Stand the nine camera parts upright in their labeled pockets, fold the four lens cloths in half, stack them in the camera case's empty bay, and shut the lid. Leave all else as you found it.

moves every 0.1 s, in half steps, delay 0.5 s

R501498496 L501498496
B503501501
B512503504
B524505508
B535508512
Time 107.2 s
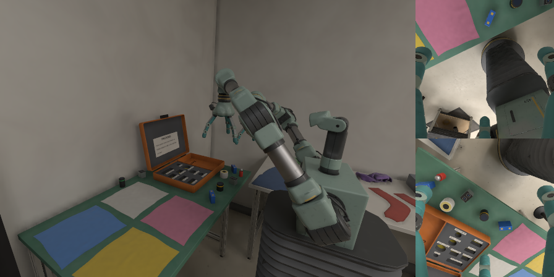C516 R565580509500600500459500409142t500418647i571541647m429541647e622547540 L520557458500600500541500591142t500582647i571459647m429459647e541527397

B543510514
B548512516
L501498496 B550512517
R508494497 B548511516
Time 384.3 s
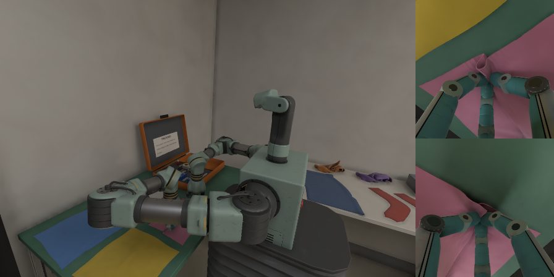C516 R492652462501600500585499448001t500484643i504498646m494497646e530589520 L468652421501600499415501552002t500517644i506502646m496502646e439581359

R501478499 L503476500
R501478499i472488478 L503478500
R501480499 L501480499
R501482499m528492480 L501484499
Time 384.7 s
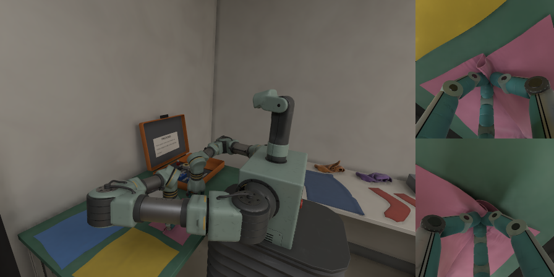C516 R492651462501600500585499448002t500486643i504498646m495495645e530588520 L467651422500600499415501552002t500517644i506502646m496502646e439580359

R501484499 L501486499
L503490500
hold
Ri471488478
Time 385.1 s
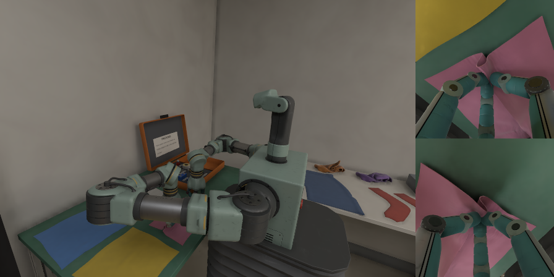C516 R492647462501600500585499448001t500486643i504498646m495495645e530586520 L467647422500600499415501552002t500517644i506502646m496502646e439577359

hold
hold
R501492499i471488477 L501492499
R501486499m529491479 L501484499
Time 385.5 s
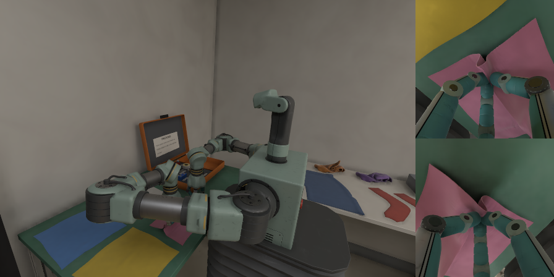C516 R492645462501600500585499448001t500486643i504498646m495495645e530584520 L467645422501600499415501552002t500517644i506502646m496502646e439576359

R501476499 L501476499
R503472500t500513493 L501472499
R503466500 L501466499
R503460500 L503462497
R501454499 L503454500
R501450499 L503450500
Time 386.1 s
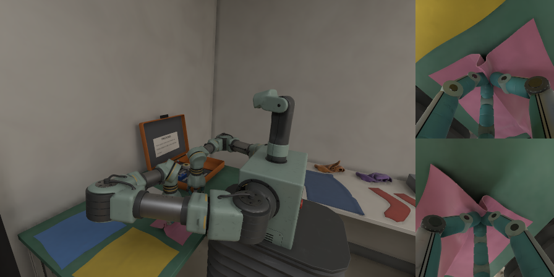C516 R492644462501600500585499448002t500486643i504498647m495495646e530584520 L467644422501600499415501552002t500517644i506502646m496502646e439575359

R501446499 L503444500
R503442497 L501440499
R501436499 L503438497
R503436497 L501436499
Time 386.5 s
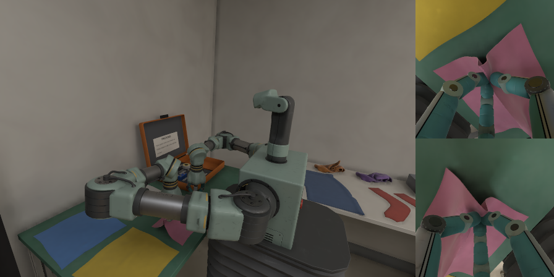C516 R492639462501600500585499448001t500486643i504498647m495495646e530580520 L467639422501600499415501552002t500517644i506502646m496502646e440572358

R501436499 L501436499
R501436499 L501438499
R503436500 L501436499
R503436500 L504436498
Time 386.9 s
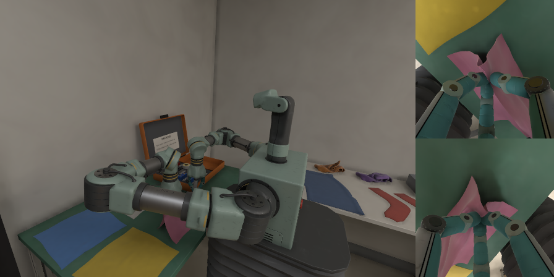C516 R492631462500600500585500448001t500486643i504498647m495495646e530575520 L468630422500600499415501552002t500517644i506502646m496502646e440566358

R503436500 L503436500
R501438499 L503438500
R501442499 L501442499
R501446499 L503446497
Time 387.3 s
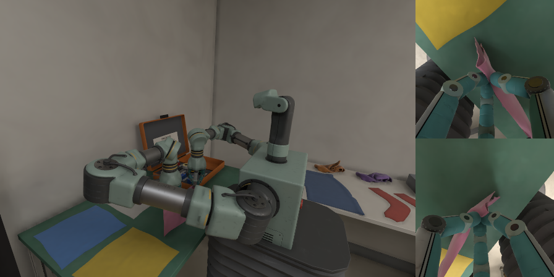C516 R492620462501600500585499448001t500486643i504498647m495495646e530567520 L467620422500600499415501552002t500517644i506502646m496502646e441560357

R501452499 L501452499
R501458499 L503458500
R503466497 L503464500
R504472498 L503472500
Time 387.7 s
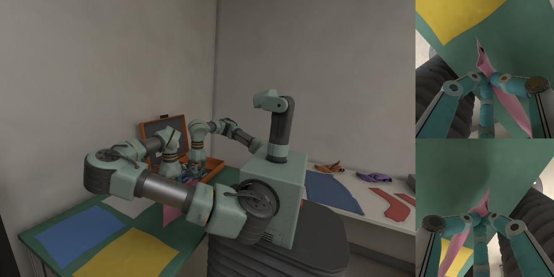C516 R492610462501600500585499448001t500486643i504498647m495495646e531560519 L467610422500600499415501552002t500517644i506502646m496502646e443553356

R503478500 L501478499
R501484499 L501484499
R501490499
hold
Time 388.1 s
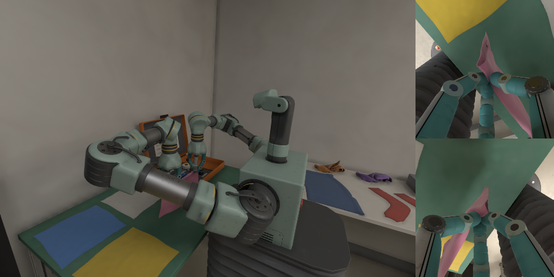C516 R492602462501600500585499448001t500486643i504498647m495495646e532555518 L467602421501600499415501552002t500517644i506502646m496502646e445547356

hold
hold
hold
hold
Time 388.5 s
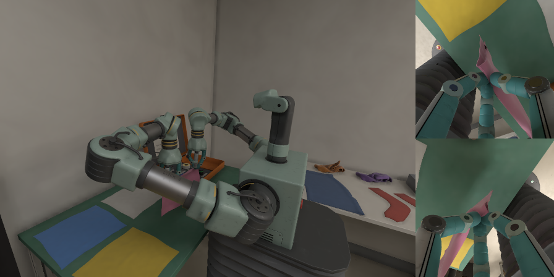C516 R492598462501600500585499448001t500486643i504498647m495495646e532552517 L467598422501600499415501552002t500517644i506502646m496502646e446545356

hold
hold
hold
hold
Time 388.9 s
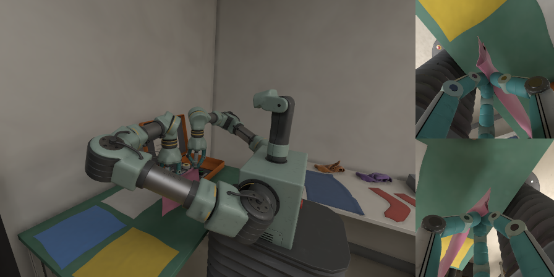C516 R492597462501600500585499448001t500486643i504498647m495495646e532552517 L467597422501600499415501552002t500517644i506502646m496502646e446545356

hold
hold
hold
hold
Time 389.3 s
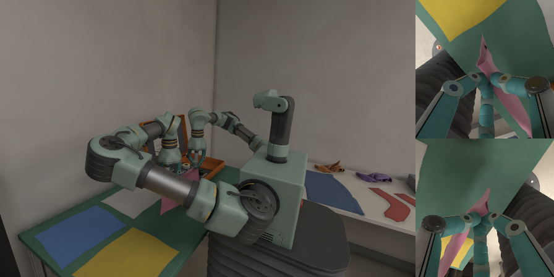C516 R492597462501600500585499448001t500486643i504498647m495495646e532552517 L467597422501600499415501552002t500517644i506502646m496502646e446545356

hold
hold
hold
hold
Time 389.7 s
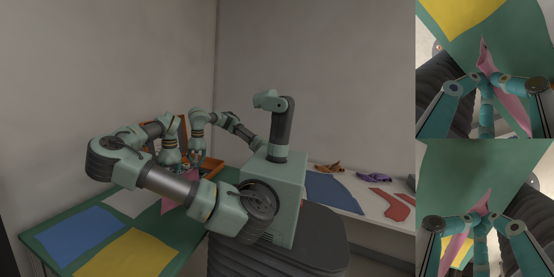C516 R492597462501600500585499448001t500486643i504498647m495495646e532552517 L467597422501600499415501552002t500517644i506502646m496502646e446545356

hold
hold
hold
B501494492
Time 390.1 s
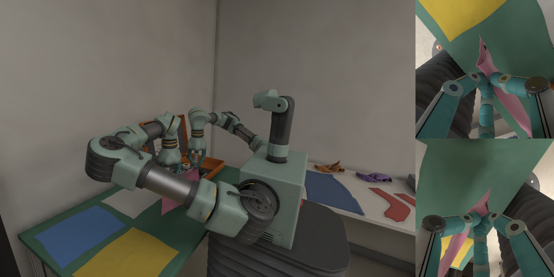C516 R492597462501600500585499448001t500486643i504498647m495495646e532552517 L467597422501600499415501552002t500517644i506502646m496502646e446545356

B502483477
B503470459
B503460444
B503453435
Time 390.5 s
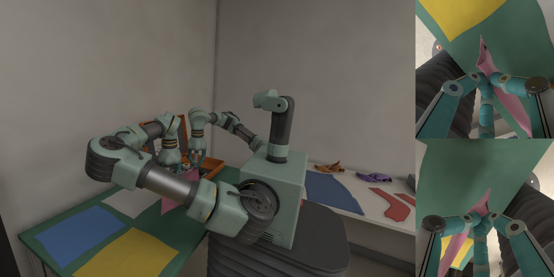C516 R492597462501600500585499448001t500486643i504498647m495495646e532552517 L467597422501600499415501552002t500517644i506502646m496502646e446545356

B503451431
B503452434
B503458441
Rm529491478 B503468455
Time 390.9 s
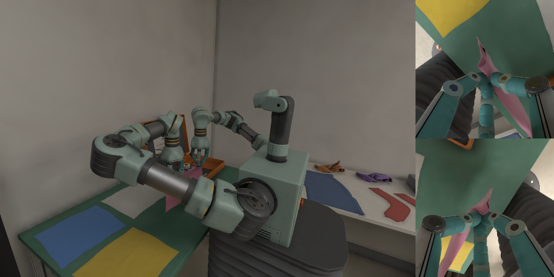C516 R497597470501600501582500443001t500486643i504498647m495495646e542552525 L471597431501600500418501557002t500517644i506502646m496502646e446545369

B502481471
B501491487
B505493487
L496498493501500499500 B512485473
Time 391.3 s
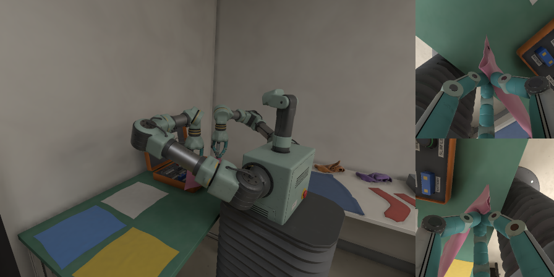C516 R521598499500600499571499430001t500486643i504498647m495495646e577552544 L488597465500600498429501570002t500517644i506502646m496502646e453545410

B519474454
B524465441
B527460433
B528459431
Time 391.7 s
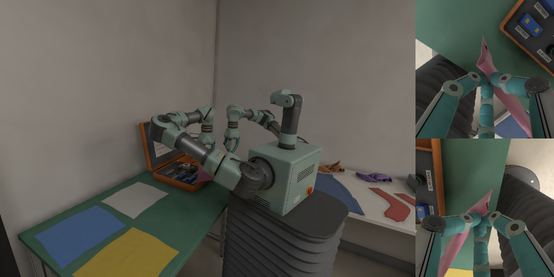C516 R539598514500600499563499422001t500486643i504498647m495495646e594551551 L502597484500600499438501578002t500517644i506502646m496502646e458545428

B526461435
B523467445
L495496485 B517476458
B510487475
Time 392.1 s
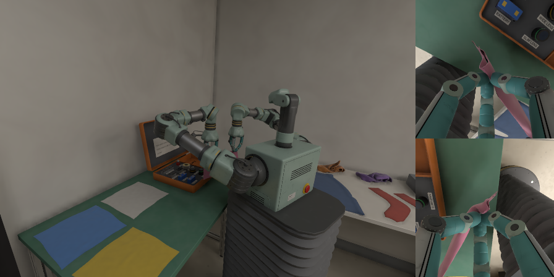C516 R550597528501600500553500415001t500486643i504498647m495495646e613552560 L510597503501600500447501585002t500517644i506502646m496502646e463545455

hold
hold
hold
hold
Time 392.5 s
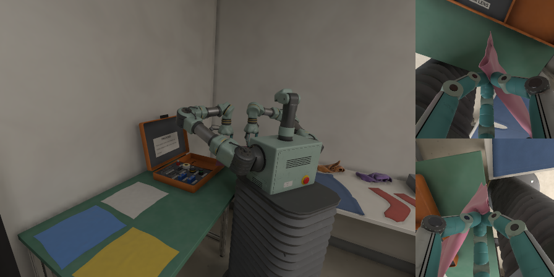C516 R577598553500600499537499407001t500486643i504498647m495495646e642551571 L534597535500600499463501593002t500517644i506502646m496502646e476545495

hold
hold
hold
hold
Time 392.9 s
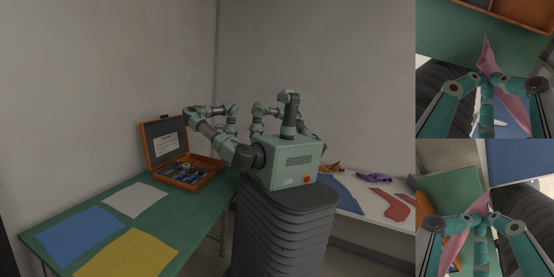C516 R583597556500600499533499405001t500486643i504498647m495495646e649551573 L539597540500600499468501595002t500517644i506502646m496502646e479545503

hold
hold
hold
hold
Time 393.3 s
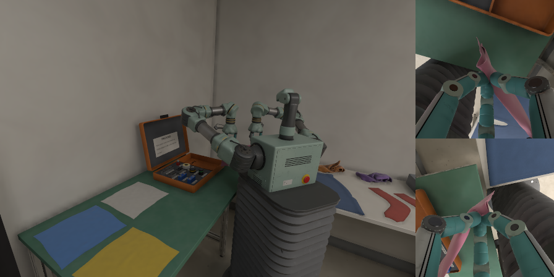C516 R583598556500600499533499405001t500486643i504498647m495495646e649552573 L539597541500600499468501595002t500517644i506502646m496502646e480545503

hold
hold
hold
hold
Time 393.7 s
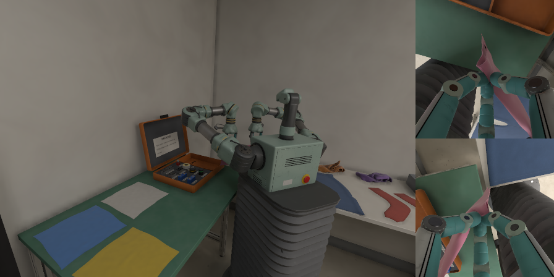C516 R583597556500600499533499405001t500486643i504498647m495495646e649552573 L539597540500600499468501595002t500517644i506502646m496502646e480545503

hold
hold
hold
hold
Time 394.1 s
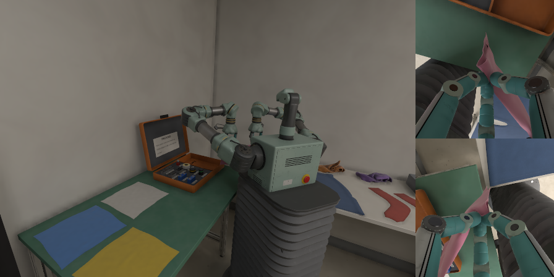C516 R583598556500600499533499405001t500486643i504498647m495495646e649552573 L539597541500600499468501595002t500517644i506502646m496502646e480545503

hold
hold
hold
hold
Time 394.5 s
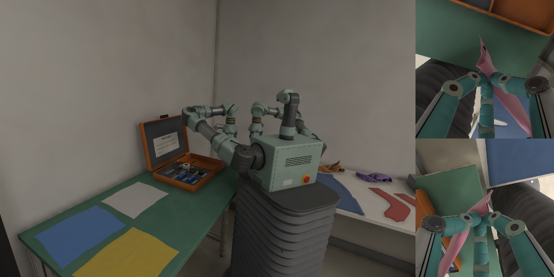C516 R583597556500600499533499405001t500486643i504498647m495495646e649552573 L539597540500600499468501595002t500517644i506502646m496502646e480545503

hold
hold
hold
hold
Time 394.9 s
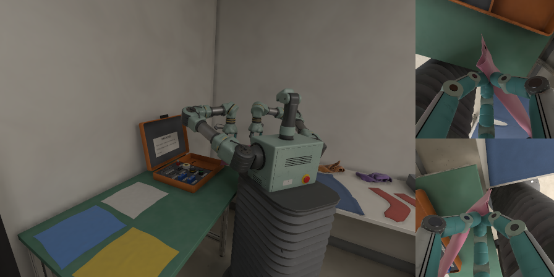C516 R583597556500600499533499405001t500486643i504498647m495495646e649552573 L539597540500600499468501595002t500517644i506502646m496502646e480545503

hold
hold
R499498499 L497498500
R497498500500502500500 L494498503500502500500
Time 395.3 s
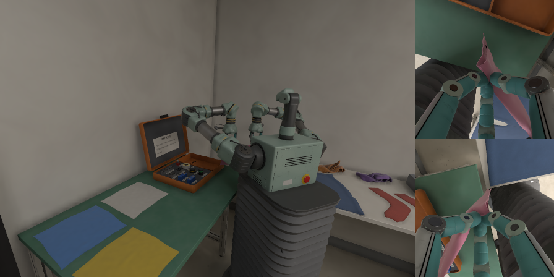C516 R583597556500600499533499405001t500486643i504498647m495495646e649552573 L539597540500600499468501595002t500517644i506502646m496502646e480545503

R490498502500504500500 L489498509501504501500
R486498503500506500500 L484498515501506501500
R480500506500508500500 L477498519503508503500
R476500511500510503500 L471500525503510503500
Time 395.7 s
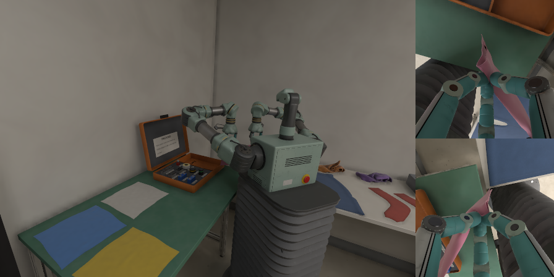C516 R583597556500600499533499405001t500486643i504498647m495495646e649552573 L539597540500600499468501595002t500517644i506502646m496502646e480545503

R469500512500514503500 L464500530504512501500
R465500514500516503500 L459500535504514501500
R458500516500518503500 L452500543504518501500
R455502519500518503500 L446500549504520504500
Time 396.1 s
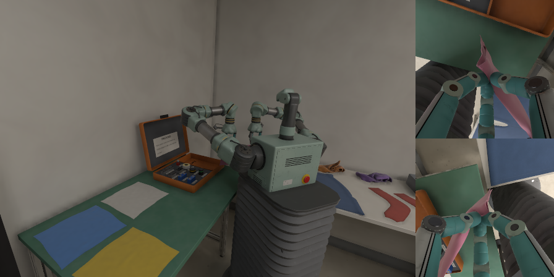C516 R582598557500600499531499405001t500486643i504498647m495495646e648552573 L537597542500600499469501595002t500517644i506502646m496502646e479545503

R451502520500520503500 L444502551506520503500
R451502520500520503500t500512494 L445502553506520503500
R448500520500520503500 L445502553506520503500
R448500520500520503500 L445500553507520504500
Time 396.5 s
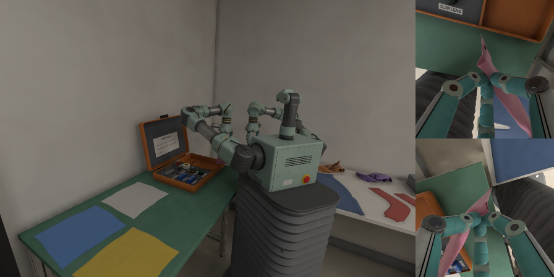C516 R578598559499600499525499403001t500486643i504498647m495495646e644552573 L532598546499600501475499597002t500517644i506502646m496502646e478545502

R447500519502520504500 L445500553507520504500
R447502519502520504500 L445500553506520503500
R446502520502522504500 L447502554506520503500
R446502520500522503500 L447502554506520503500
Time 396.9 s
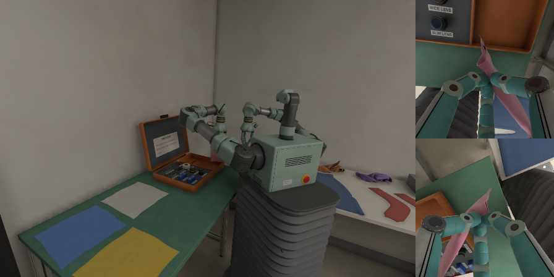C516 R570599562498600499515499401001t500486643i504498647m495495646e638553573 L523598555498600503486496599002t500517644i506502646m496502646e477545501

R446502520500522503500 L447502554506520503500
R446500520501520501500 L447502554507522501500
R444502522503520503500 L447502554509522503500
R444502522502522504500 L448502556509522503500
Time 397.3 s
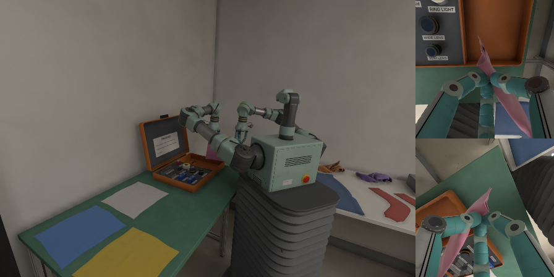C516 R559599566496600500501500400001t500487643i504498647m495495646e630553573 L512599566497600507499493600002t500517644i506502646m496502646e477545501

R443502520502522504500 L448502556509522503500
R443502520502522504500 L449502554509522503500
R441504522503522506500 L451504555510522501500
R441506522503524506500 L451506555511522502500
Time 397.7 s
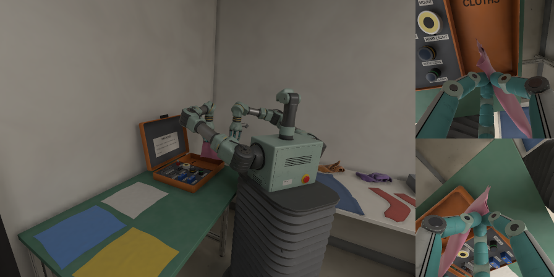C516 R550600570495600500489499401001t500487643i504498647m495495646e622554571 L503600575497599510511490599002t500517644i506502646m496502646e479547504

R441508522502524507500 L450508557511522502500
R440510520502524507500 L452508557513522501500
R440512523503524508500 L452512557513522501500
R443516523504522507500 L458516557514522500500
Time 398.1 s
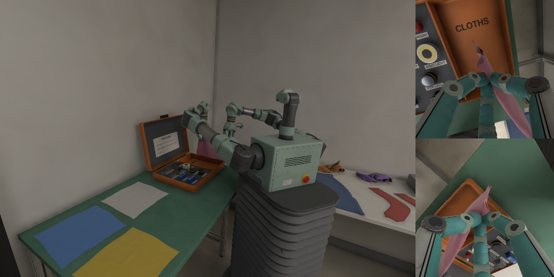C516 R540601574493600501476500403001t500487643i504498647m495495646e613555568 L494601585498599515524486596002t500517644i506502646m496502646e481549507

R457526523503518506500 L468526546513516501500
R474536519503512503500 L481536535511512500500
R491542516 L495540520
R502540510 L505540513504504498500
